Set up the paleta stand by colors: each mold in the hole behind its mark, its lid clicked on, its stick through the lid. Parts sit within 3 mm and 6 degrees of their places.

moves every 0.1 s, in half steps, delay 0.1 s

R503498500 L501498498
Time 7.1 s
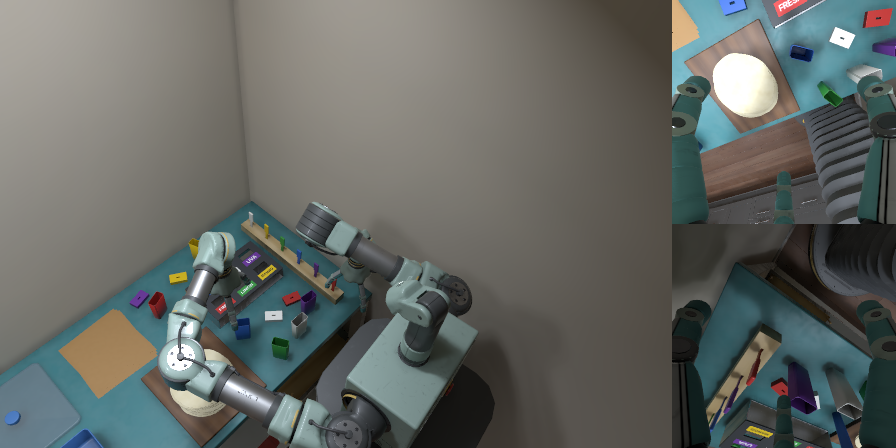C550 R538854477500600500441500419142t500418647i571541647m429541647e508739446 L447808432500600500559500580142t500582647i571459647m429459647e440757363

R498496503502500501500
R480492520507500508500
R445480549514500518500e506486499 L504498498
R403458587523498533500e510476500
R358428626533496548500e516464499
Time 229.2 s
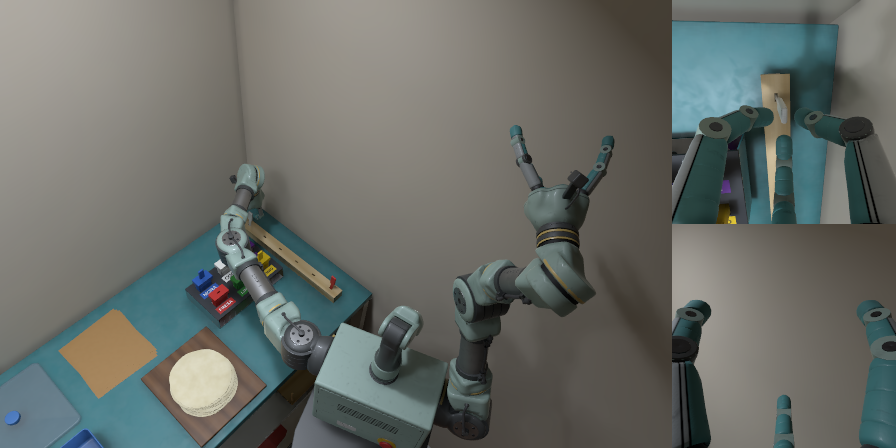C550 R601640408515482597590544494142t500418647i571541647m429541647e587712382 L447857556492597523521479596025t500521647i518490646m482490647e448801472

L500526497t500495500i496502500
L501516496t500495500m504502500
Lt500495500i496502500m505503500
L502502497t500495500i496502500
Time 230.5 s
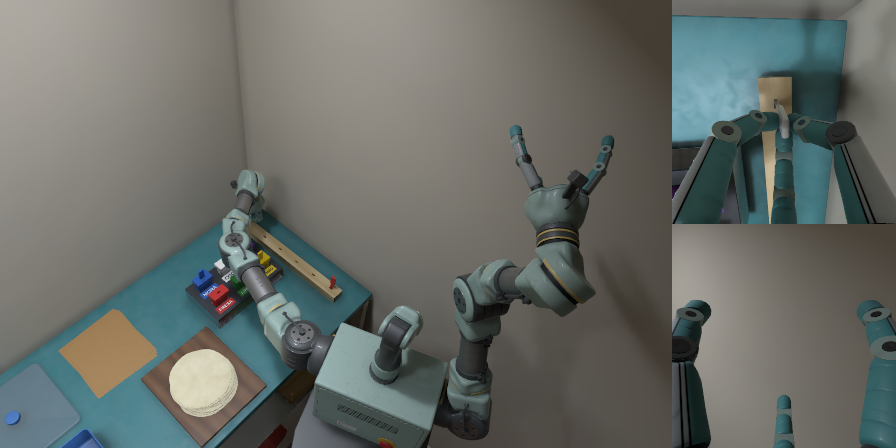C550 R601640408515482597590544494142t500418647i571541647m429541647e587712382 L447862557492597523521479596004t500509646i510494646m492496646e449803473

L503450490
L503440490
L503436490
L503444490
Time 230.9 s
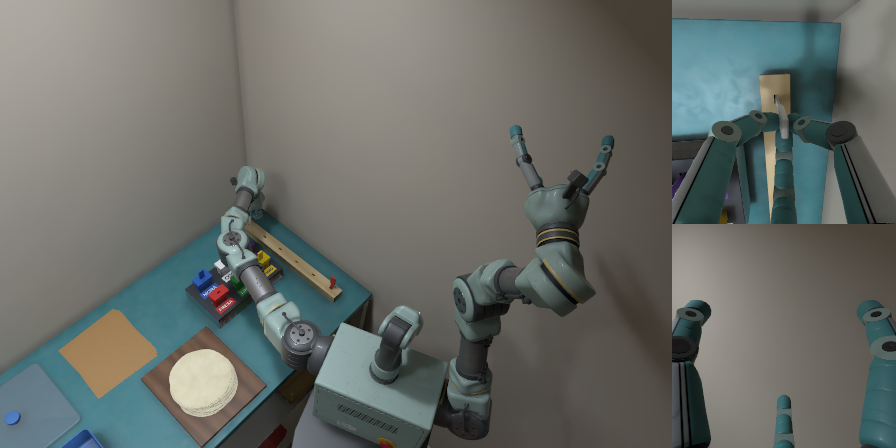C550 R601640408515482597590544494142t500418647i571541647m429541647e587712382 L447855556492597523521479596004t500509646i510494646m492496646e447799472

L502458491
L502472494
L502484494
hold
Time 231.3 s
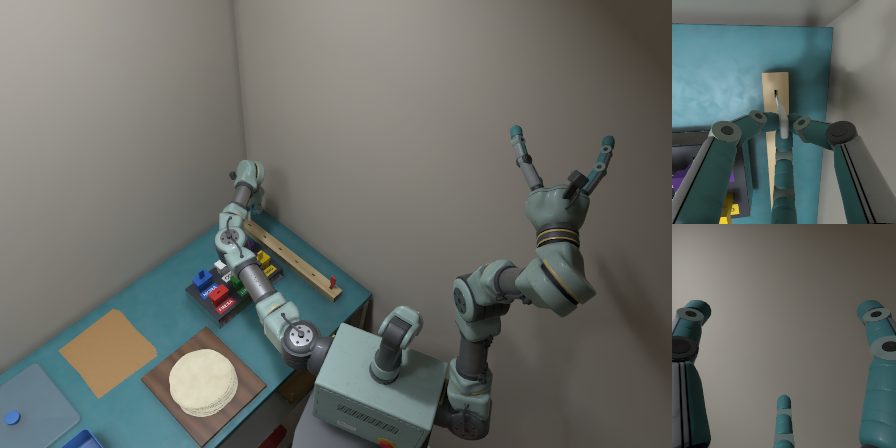C550 R601640408515482597590544494142t500418647i571541647m429541647e587712382 L447849555492597523521479596004t500509646i510494646m492496646e446797471

hold
Li490508493
hold
L502494497t500490495i488509492m512506493
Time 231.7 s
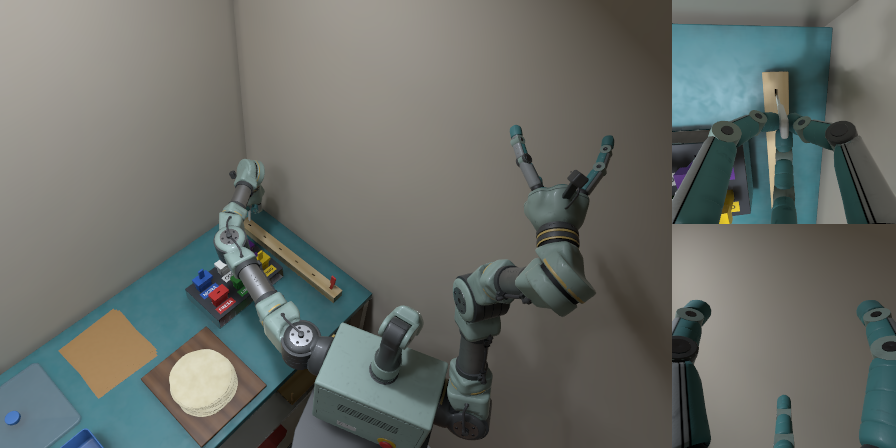C550 R601640408515482597590544494142t500418647i571541647m429541647e587712382 L447848555492597523521479596004t500509646i510494646m492496646e446797471

L501484496500496500500t500489494i486510491m513507492
L500470493498490499500t500488494
L498450483498478496500
L495436471496466495500
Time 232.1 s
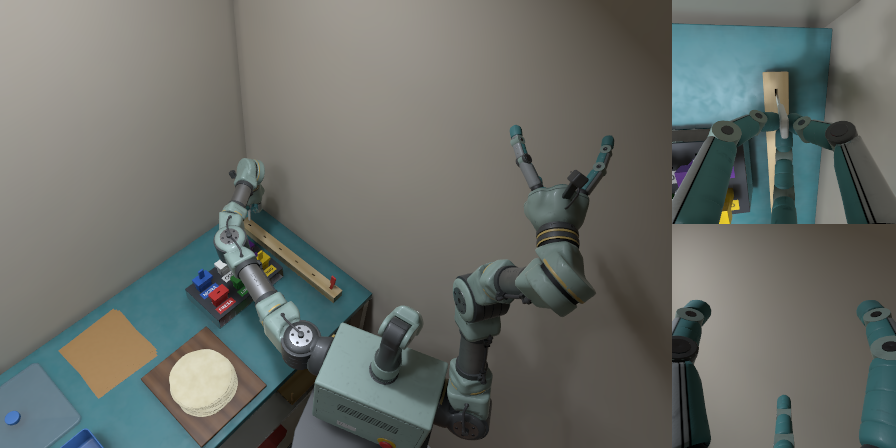C550 R601640408515482597590544494142t500418647i571541647m429541647e587712382 L447847555492597523519479596003t500509646i510494646m493496646e447796471

L488430453498452493500
L483434437496442492500
L475446421496432492500
L473456411496426492500
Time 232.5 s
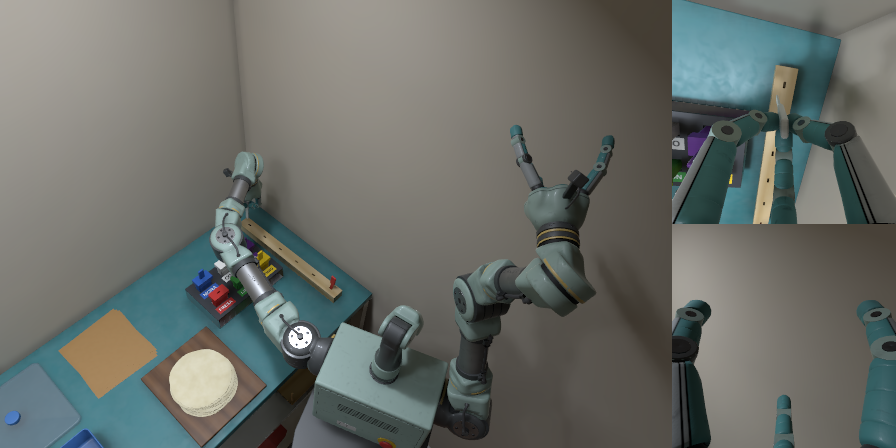C550 R601640408515482597590544494142t500418647i571541647m429541647e587712382 L446838550491598519497480598003t500509646i510494646m493496646e443791469

L470468404495422494500
L472476402496422495500
L471484400496420495500
L471490400498420496500
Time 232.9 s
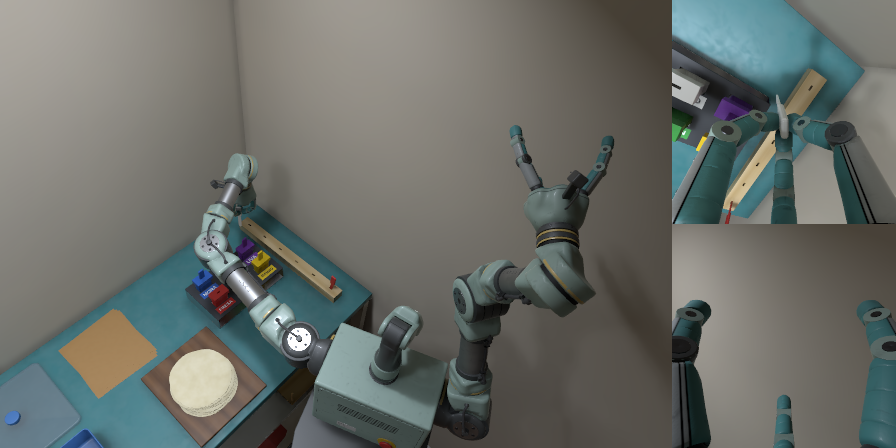C550 R601640408515482597590544494142t500418647i571541647m429541647e587712382 L441832534488598513453483587003t500509646i510494646m493496646e432791458

L471494400497420498500
L471496400498422499500
L473500404497424500500t501488493i486511490
L475502411499430502500
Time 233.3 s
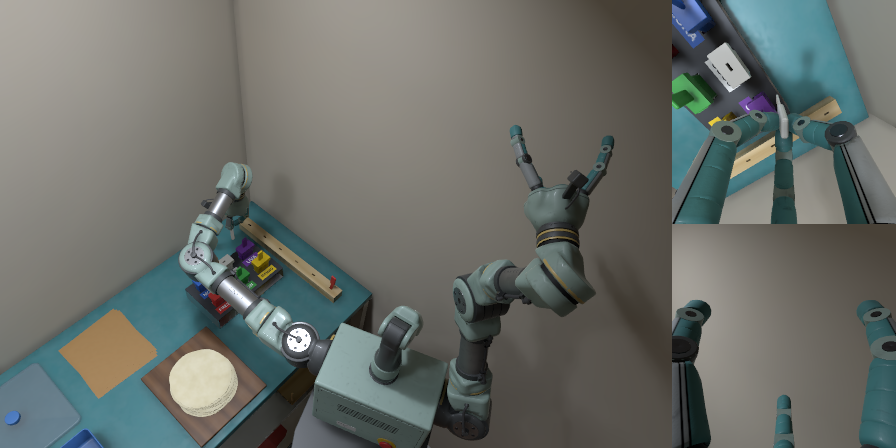C550 R601640408515482597590544494142t500418647i571541647m429541647e587712382 L436831520485599507424485563003t500509646i510494646m493496646e426792451

L479504423499438502500
L482506435500448503500
L487510452499460502500
L491512465499472502500
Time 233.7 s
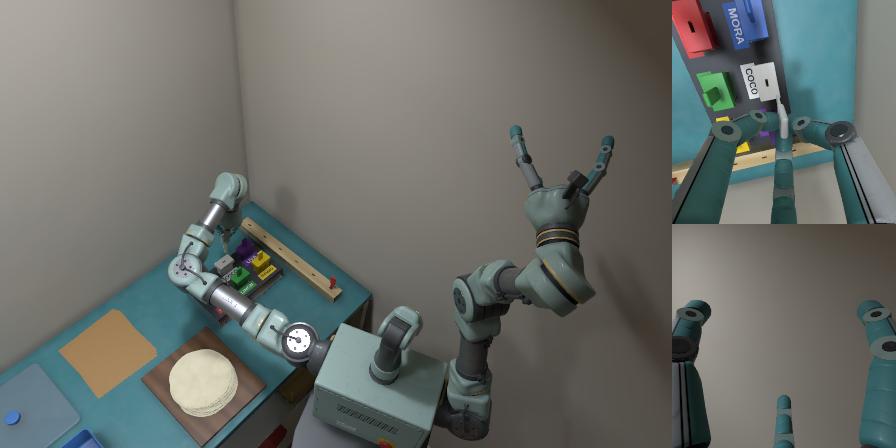C550 R601640408515482597590544494142t500418647i571541647m429541647e587712382 L432832507483599501407484533003t500509646i510494646m493496646e421794443

L496508479
hold
hold
hold
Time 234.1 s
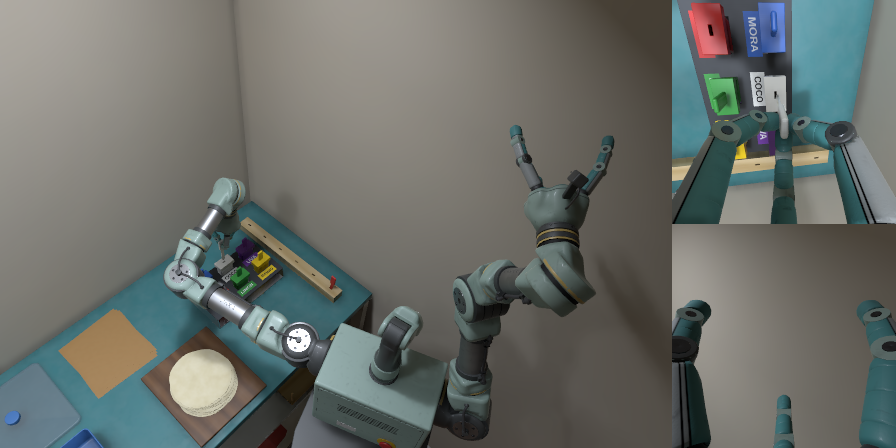C550 R601640408515482597590544494142t500418647i571541647m429541647e587712382 L431834503483598498404484521003t500509646i510494646m493496646e419795440

hold
L501500496
L502504494
L502506494
L501506496
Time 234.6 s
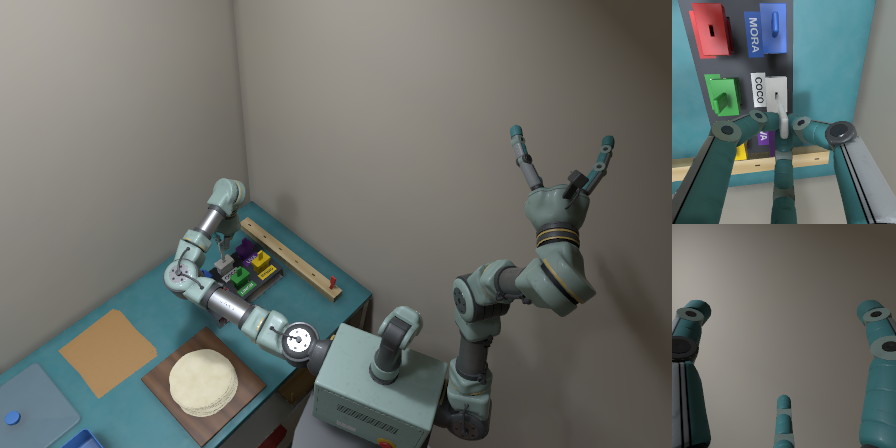C550 R601640408515482597590544494142t500418647i571541647m429541647e587712382 L431835503483598498404484521003t500509646i510494646m493496646e419796440

L501506496
L502504497
L502504497
L501504498
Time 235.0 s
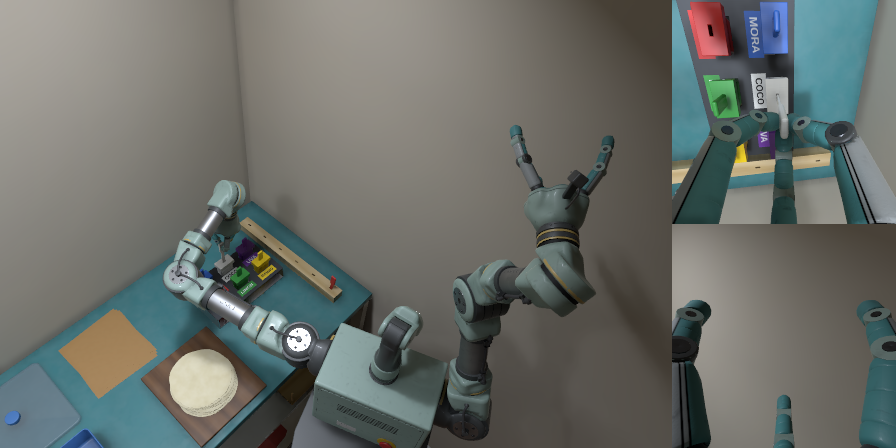C550 R601640408515482597590544494142t500418647i571541647m429541647e587712382 L431837503483598498404484522003t500509646i510494646m493496646e419796440

L500506497
L500508497t501488493i486512490m511507493
hold
L502502497
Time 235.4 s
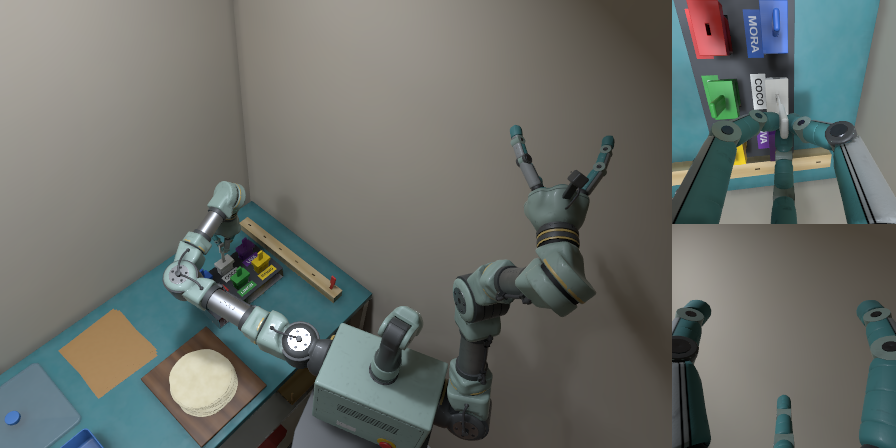C550 R601640408515482597590544494142t500418647i571541647m429541647e587712382 L431838503483598498404484522003t500509646i510494646m493496646e419796439

hold
hold
hold
L500508497501498498500
L500520497501496498500
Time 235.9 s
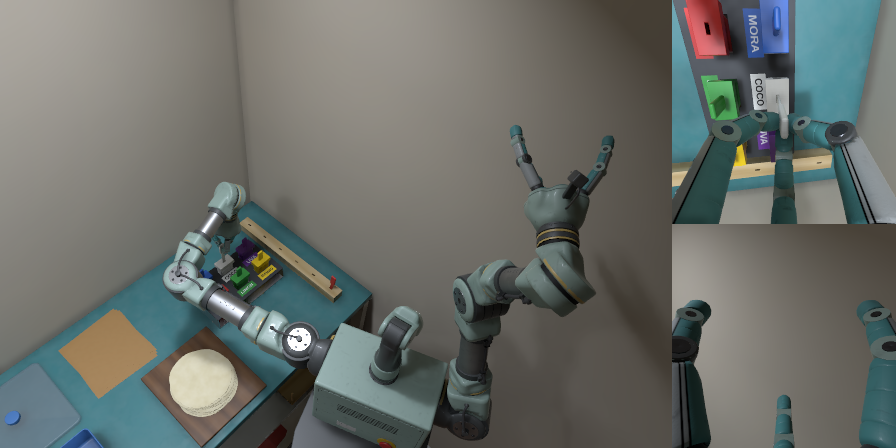C550 R601640408515482597590544494142t500418647i571541647m429541647e587712382 L431839503483599498404484522003t500509646i510494646m493496646e419796439

L500538497
L500550497
L501554498
L501550498
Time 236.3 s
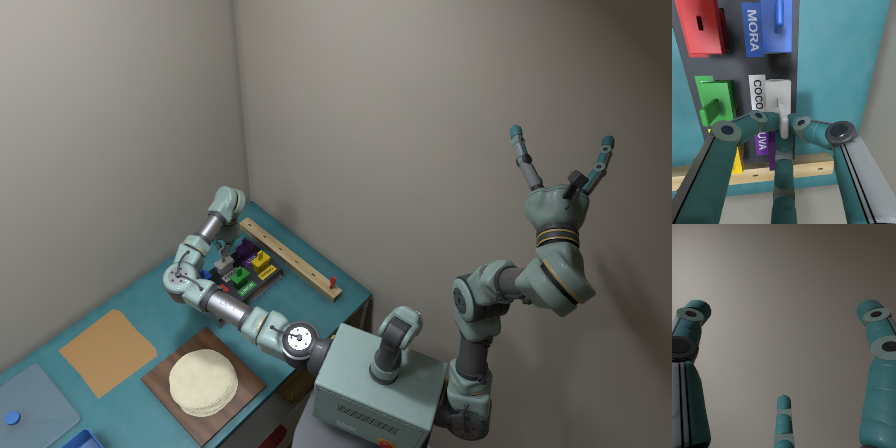C550 R601640408515482597590544494142t500418647i571541647m429541647e587712382 L431846503483599498403484520003t500509646i510494646m493496646e418797438

L501538498t501488493
L501526496t501488493i485512489
L501514496t501488493
Lt501488493m510506494
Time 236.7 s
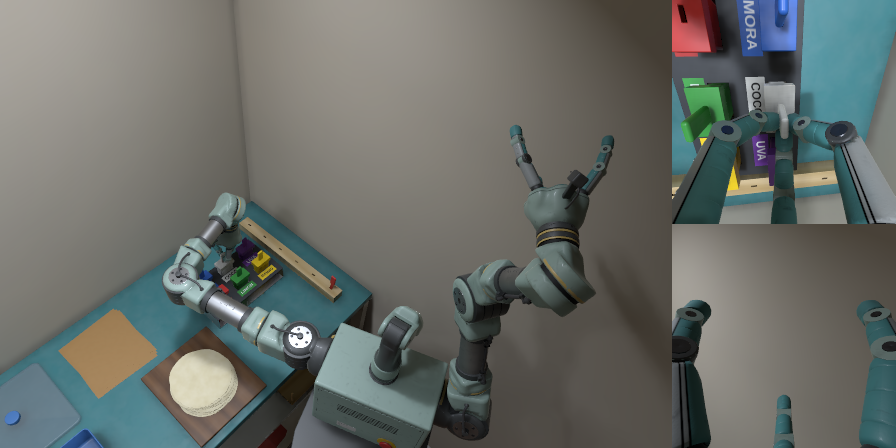C550 R601640408515482597590544494142t500418647i571541647m429541647e587712382 L431851503484599498403484520003t500509646i510494646m493496646e418798438

Lt501488493
Lt501488493
Lt501488493
Lt501488493
Lt501494497i492506495m505503497
Lt500500501i500500501m501500500
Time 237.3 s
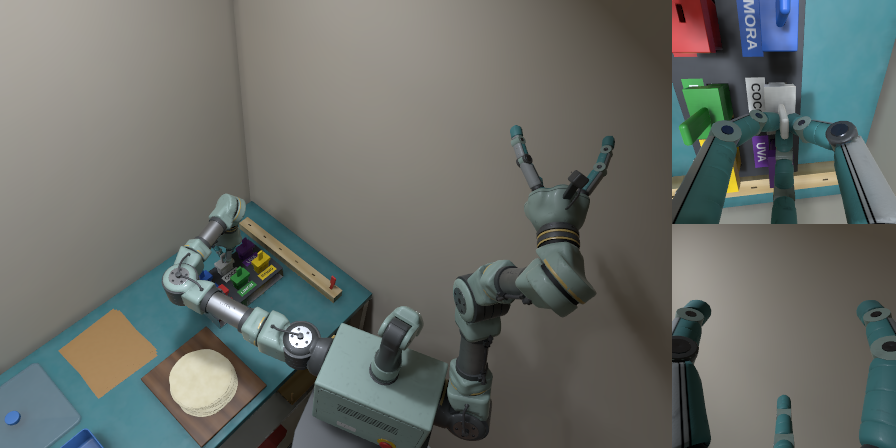C550 R601640408515482597590544494142t500418647i571541647m429541647e587712382 L431852503484599498403484520003t500509646i510495645m493496646e418798438

Lt500501500i501499500m499499500
Lt500502500i502499500m498498500
Lt500503499i503499499m496498500
Lt500507500i506497500m493496500
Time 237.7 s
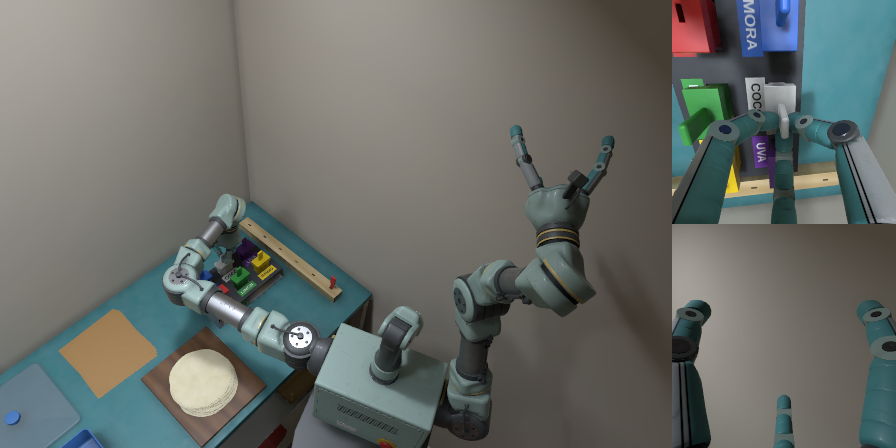C550 R601640408515482597590544494142t500418647i571541647m429541647e587712382 L431852503484599498403484520008t500512646i512493646m491495646e418798438

Lt500507500i506497501
Li503498501m495497501
hold
hold
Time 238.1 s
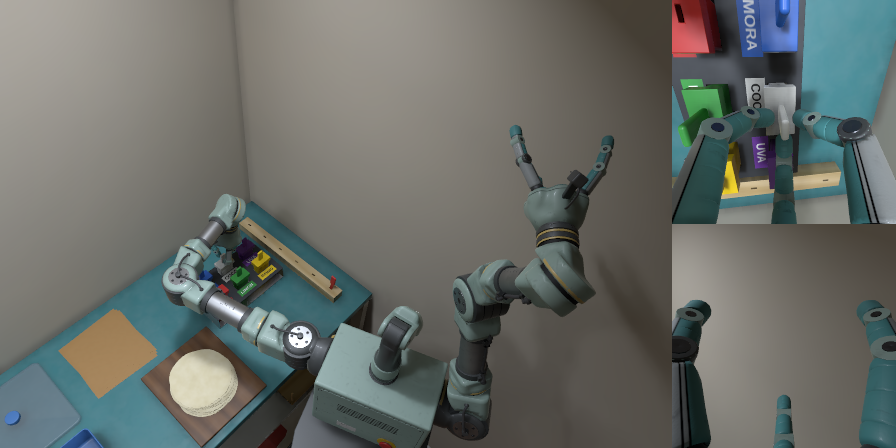C550 R601640408515482597590544494142t500418647i571541647m429541647e587712382 L431852503484599498403484520022t500519646i517490646m484491646e418798438

L501488498
L501476498
L504458498
L511440496498504499500
L532434492497516498500t500502500i501499500m498499500
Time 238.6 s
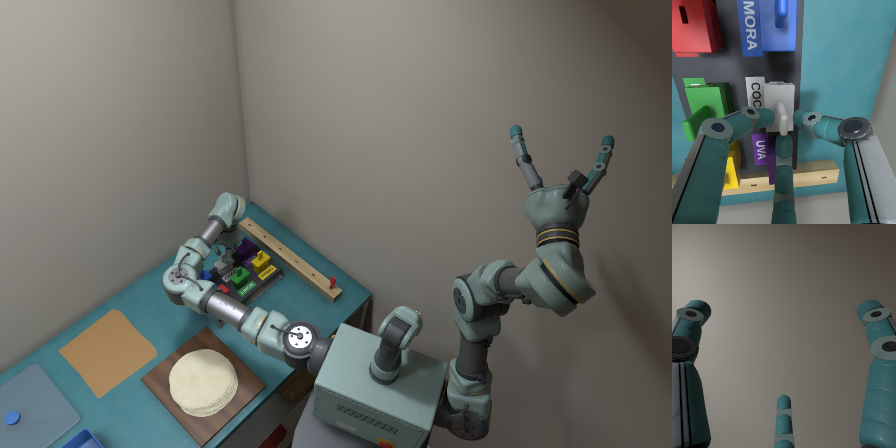C550 R601640408515482597590544494142t500418647i571541647m429541647e587712382 L431849503484599498403484520022t500519646i517490646m484491647e418798438

L565440487495532496500
L599456483494548495500
L623470481492558494500
L635482478490564493500
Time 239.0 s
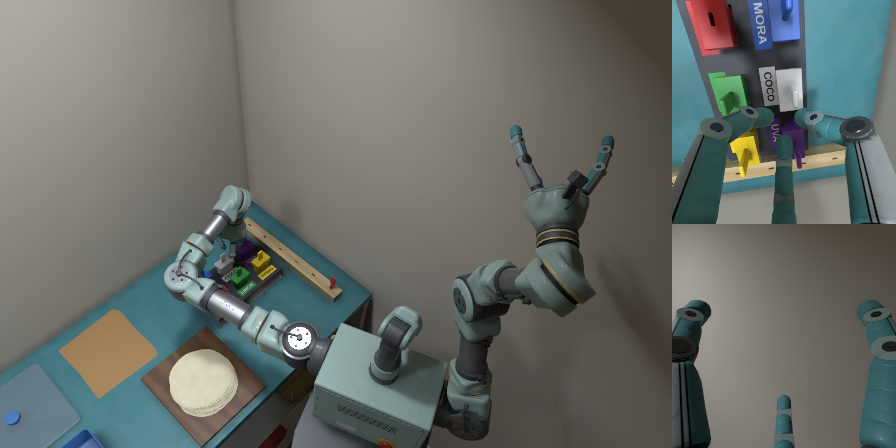C550 R601640408515482597590544494142t500418647i571541647m429541647e587712382 L441840502485599499408487536025t500521646i518490646m482490647e420796442

L641488477492566491500e531484544
L642492476492568491500
L642494476495568491500
L644498474493568492500
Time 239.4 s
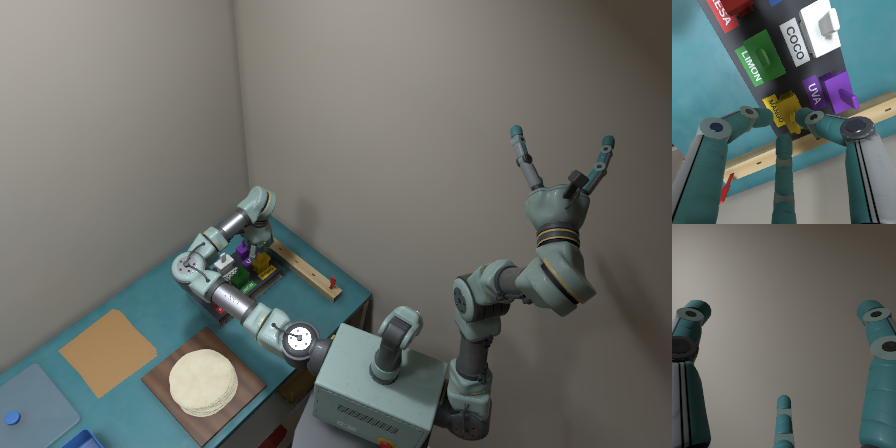C550 R601640408515482597590544494142t500418647i571541647m429541647e587712382 L460839499488599499423492563026t500521646i518490646m482490647e423795447

L644500474495568491500
L644502474495568491500
L642504476496568492500
L642508476496568492500
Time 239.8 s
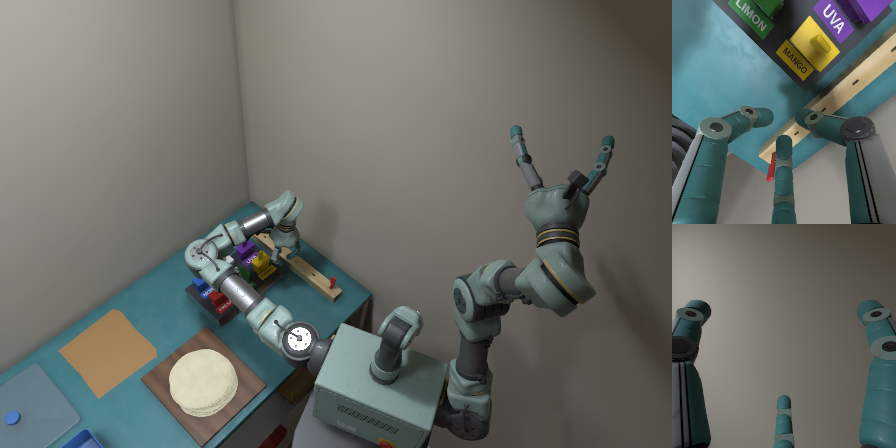C550 R601640408515482597590544494142t500418647i571541647m429541647e587712382 L482839496492600499451497587026t500521646i518490646m482490647e431793457

L642512476496568492500
L637520476499566492500
L630526479499562492500
L613534481500556493500
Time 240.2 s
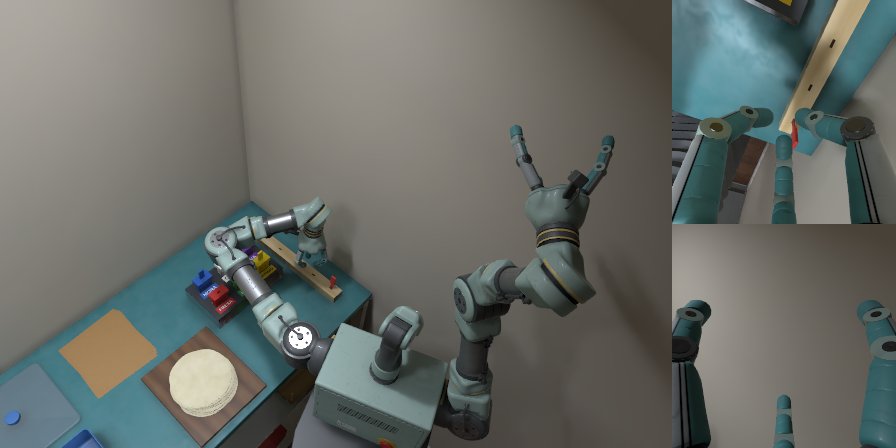C550 R601640408515482597590544494142t500418647i571541647m429541647e587712382 L507842492496600500490500600026t500521646i518490646m482490647e446793470

L592540482499546494500
L565542487499536494500
L540538490500524497500
L520528493500514497500
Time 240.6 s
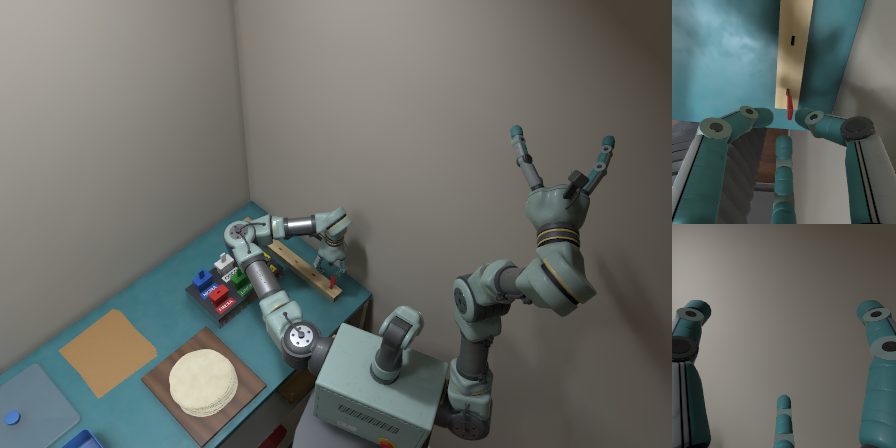C550 R601640408515482597590544494142t500418647i571541647m429541647e587712382 L521848491499600500515500599026t500521646i518490646m482490647e454797476

hold
hold
hold
hold
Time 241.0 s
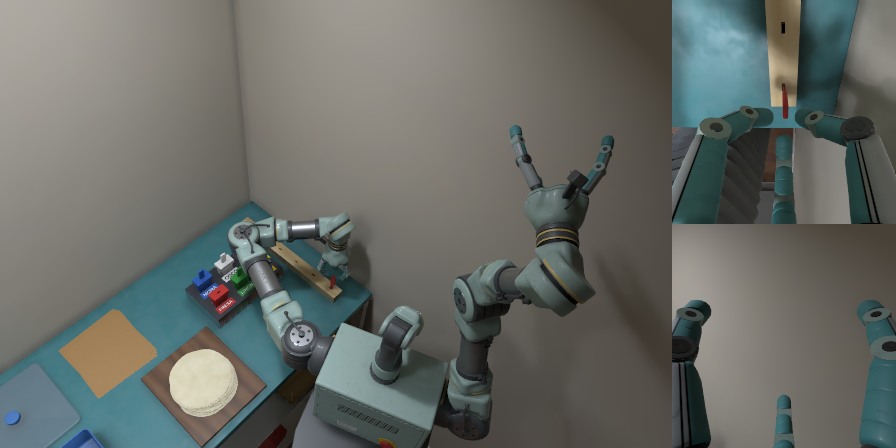C550 R601640408515482597590544494142t500418647i571541647m429541647e587712382 L523851490500600500519500598026t500521646i518490646m482490647e455798476

L502508497
L505522496
L506536495502498501500
L508544496
L505544496
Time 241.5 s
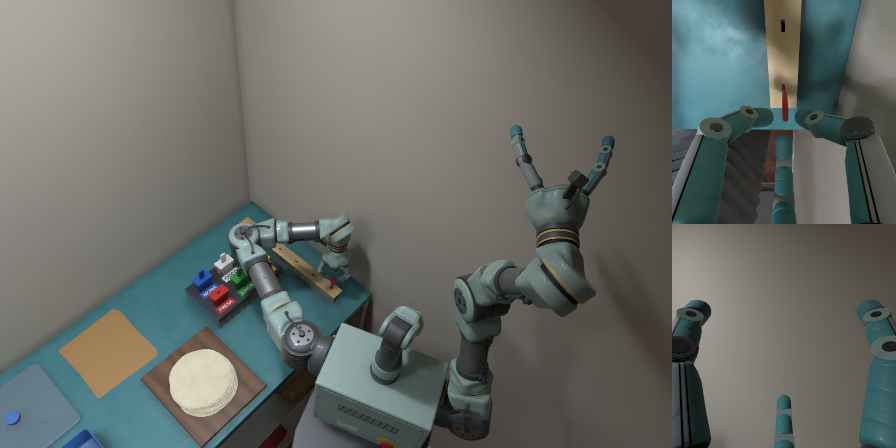C550 R601640408515482597590544494142t500418647i571541647m429541647e587712382 L523854490500600500519500598026t500521646i518490646m482490647e455799477

L502540497500498500500t500497500i497502500m504502500
L502528497t500496500i496503500
L501518498t500496500m504502500
Lt500496500i496503500m505503500
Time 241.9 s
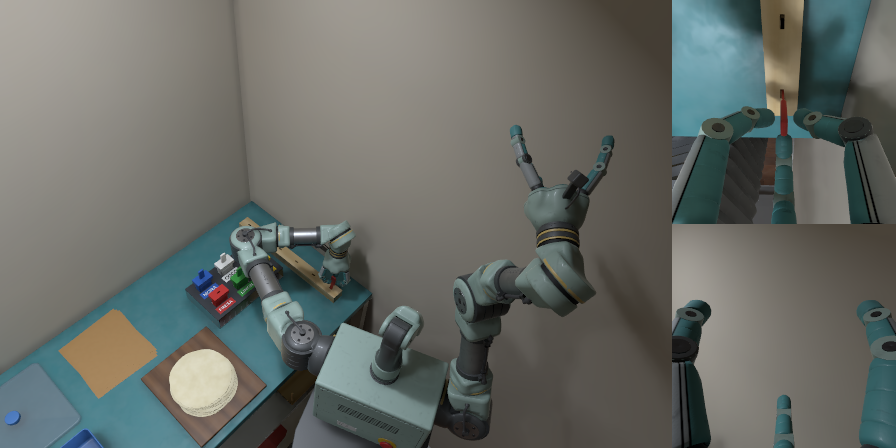C550 R601640408515482597590544494142t500418647i571541647m429541647e587712382 L524861490500600500518500598019t500518646i515491647m485491647e456804477

Lt500496500i496502500
Lt500496500i496502500m505503500
Lt500496501i495502500m505503500
Lt500496501i495502500m505503500
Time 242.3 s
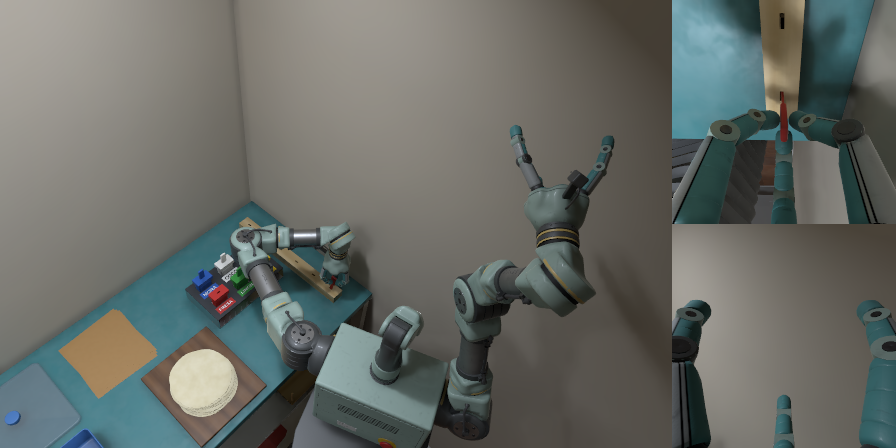C550 R601640408515482597590544494142t500418647i571541647m429541647e587712382 L524862490500600500518500598009t500513646i511494647m490494647e456804477

Lt500499500i499501499m501501499
L501498496t500496497i494504496m506503496
Lt500492495i489507493m511506493
L501490496t500488494i485509491m514508491
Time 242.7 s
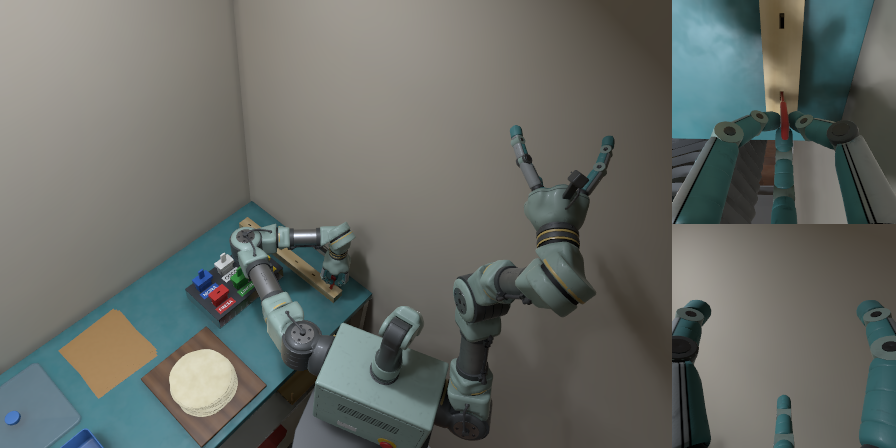C550 R601640408515482597590544494142t500418647i571541647m429541647e587712382 L524862490500600500518500598006t500512647i510494647m492495647e456804477

L501476498t500489494i486509491
L501454498
L501432498t500489494i486509491
L491410495500492500500i486510490m513507491
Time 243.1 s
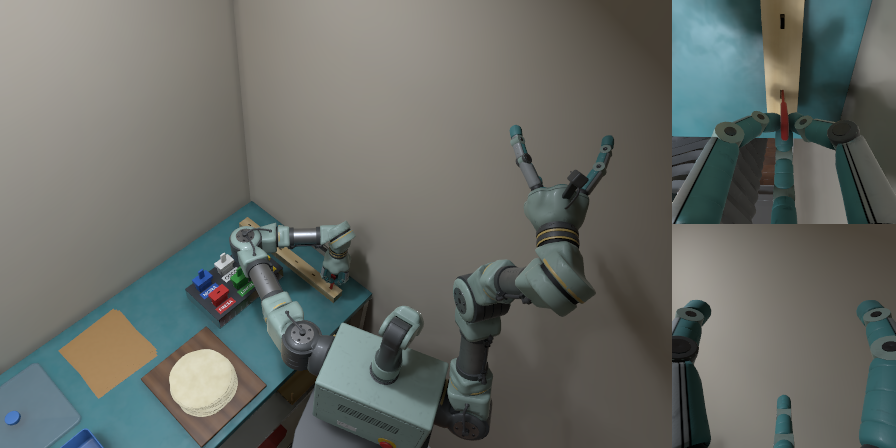C550 R601640408515482597590544494142t500418647i571541647m429541647e587712382 L524860490500600500518500598003t500511646i508495646m493496646e456803477

L476394492500480500500m514508491
L445390486499464502500
L415400480499450502500m513507492
L385418475499442502500
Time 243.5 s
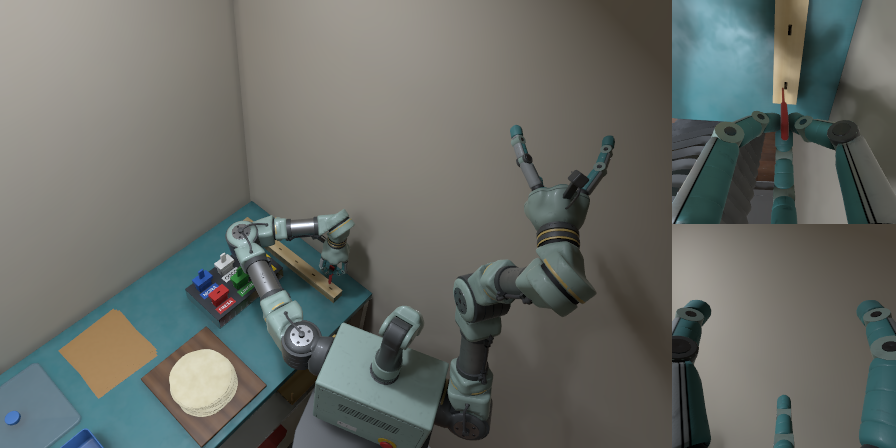C550 R601640408515482597590544494142t500418647i571541647m429541647e587712382 L521845489500600500510500600003t500511646i508495646m493496645e453795475

L366438470499436502500
L358454469498432503500
L353466468498430503500
L352474469499430504500
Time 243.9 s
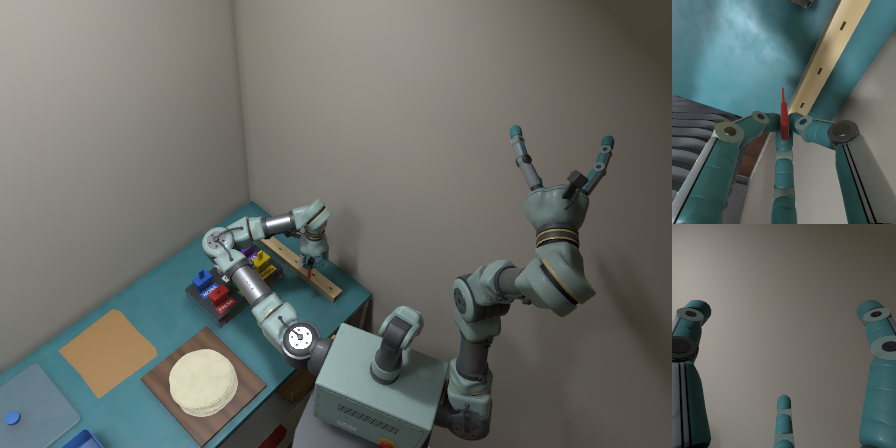C550 R601640408515482597590544494142t500418647i571541647m429541647e587712382 L502834486499600499477501597003t500511646i508495646m493496645e438791464

L350482468499430504500
L350488468499430504500
L350494468499430504500
L349496470499432504500
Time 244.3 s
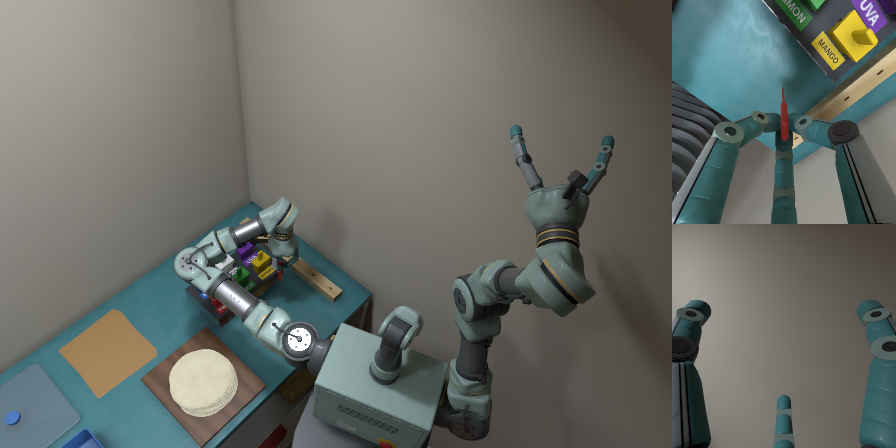C550 R601640408515482597590544494142t500418647i571541647m429541647e587712382 L478831481498600498442501582003t500511646i508495646m493496645e423793446

L349498470499432504500
L352500469499432504500
Re499500502 L359502470501434506500e464508399
L374504471501442506500t500488493i487511490e474494409
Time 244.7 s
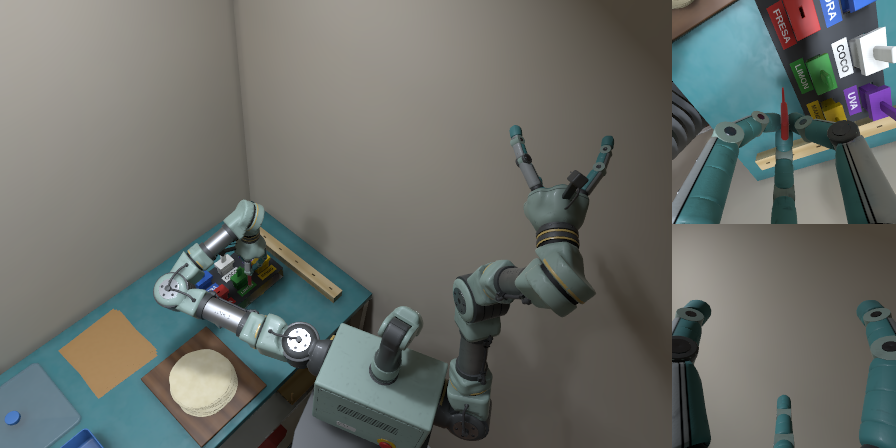C550 R601640408515482597590544494142t500418647i571541647m429541647e587712382 L452831476498600497414500551003t500511646i508495646m493496645e412798425

L391506474501450506500e480484421
Re499502502 L415506480501460506500e486480439
L440510486499470504500e492482458
L463510492500482503500
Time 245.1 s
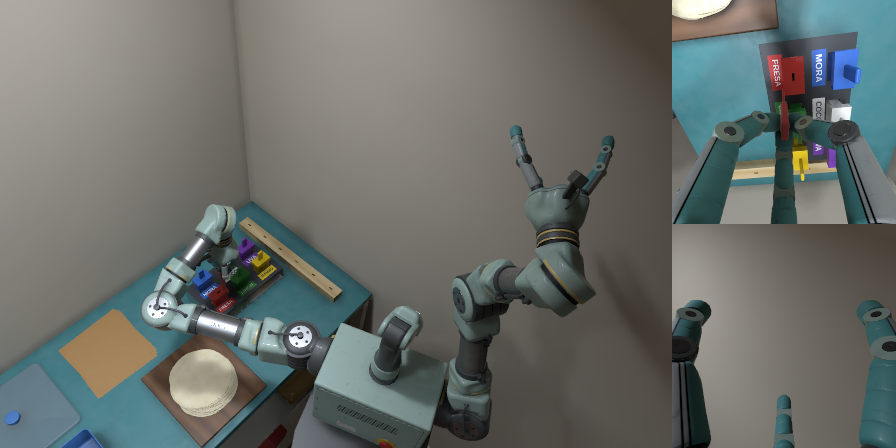C550 R601640408515482597590544494142t500418647i571541647m429541647e587712383 L435833472497600496404498526003t500511646i508495646m493496645e410796414

L482504494
L492500497502496501500
hold
hold
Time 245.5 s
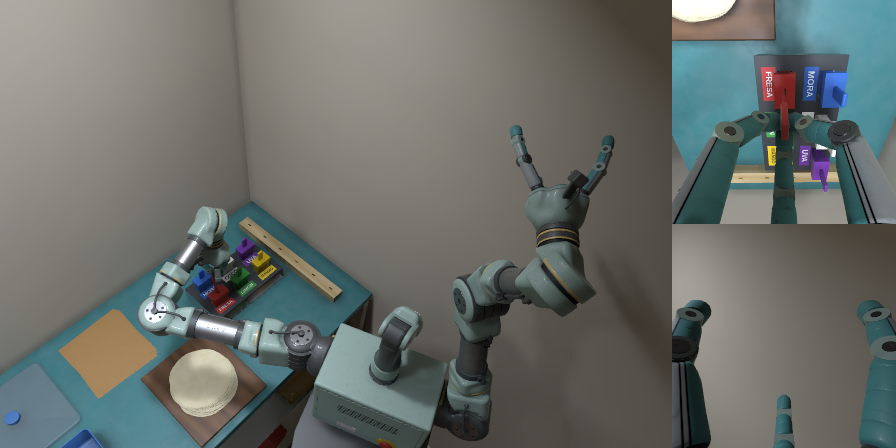C550 R601640408515482597590544494142t500418647i571541647m429541647e587712382 L431834472496600496402497521003t500511646i508495646m493496645e409795412

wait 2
L504498501i487511490m512507493
L506502505
L510504507
L508504509e503494510
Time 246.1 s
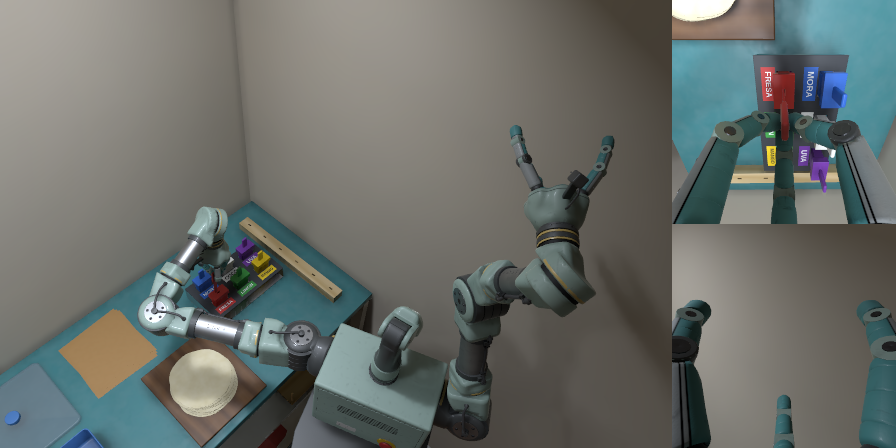C550 R601640408515482597590544494142t500418647i571541647m429541647e587712382 L431834472496600496402497520003t500511646i508495646m493496646e409795412

L508504506
L505504504
L503506500
hold
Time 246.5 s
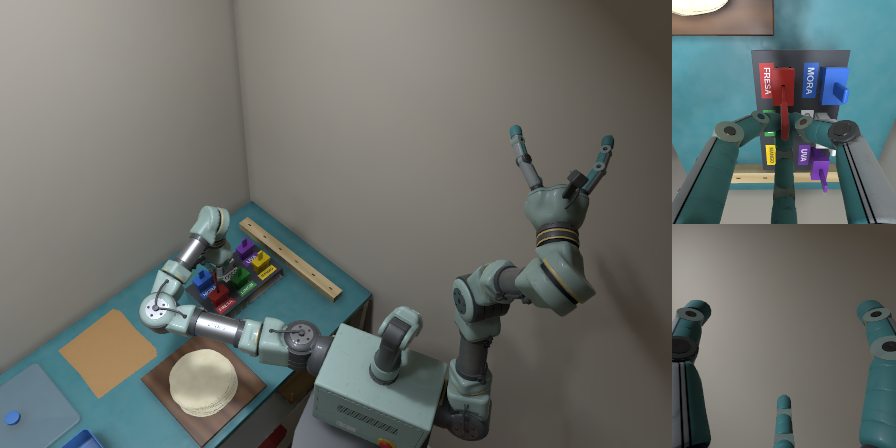C550 R601640408515482597590544494142t500418647i571541647m429541647e587712382 L432836474496600496402497520003t500511646i509495646m493496646e410795414

L501504496
L500504497
L501506498
L502508497
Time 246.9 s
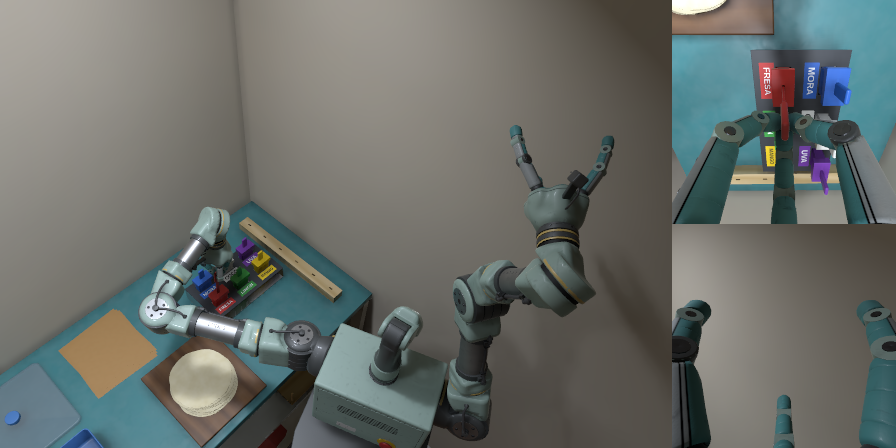C550 R601640408515482597590544494142t500418647i571541647m429541647e587712382 L432837474496600496402497520003t500511646i509495646m493496646e410795413

L502506497
hold
hold
Li487512490m512506493
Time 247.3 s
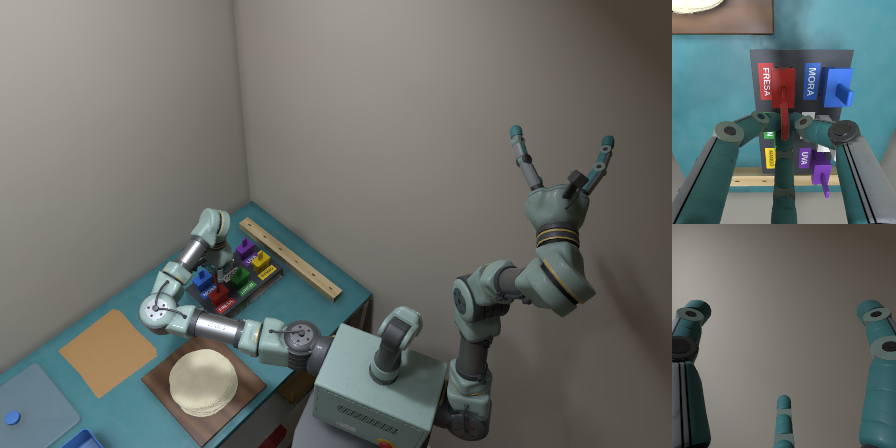C550 R601640408515482597590544494142t500418647i571541647m429541647e587712382 L432838474496600496402497520003t500511646i509495646m493496646e409795413

hold
hold
L498508493504498498500
L496522489509496495500
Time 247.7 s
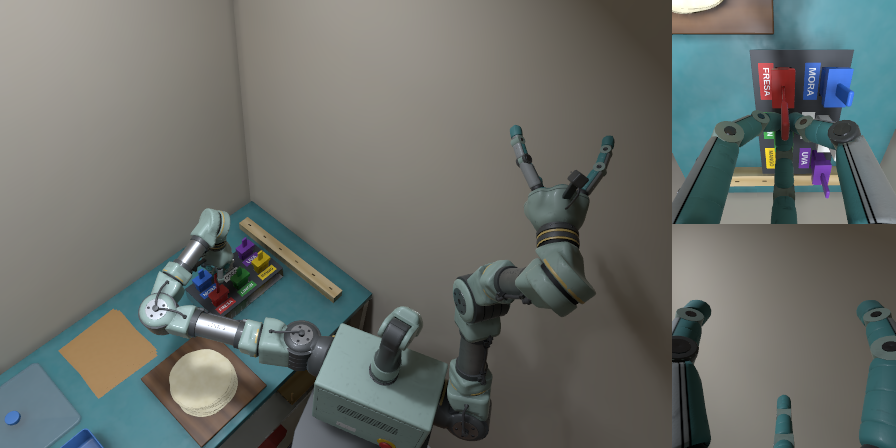C550 R601640408515482597590544494142t500418647i571541647m429541647e587712382 L432838474496600496402497520003t500511646i509496646m494496646e409795413

L494538485512494494500
L495550486513494493500
L497554490
L500552493
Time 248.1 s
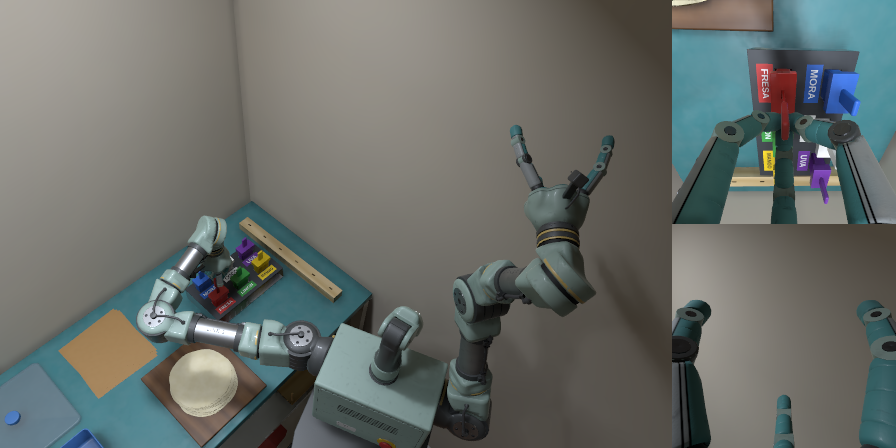C550 R601640408515482597590544494142t500418647i571541647m429541647e587712382 L431843473498600501402498518003t500511646i509496646m494496646e409798408

L502540497t501487492m511506493
L501528498
hold
hold
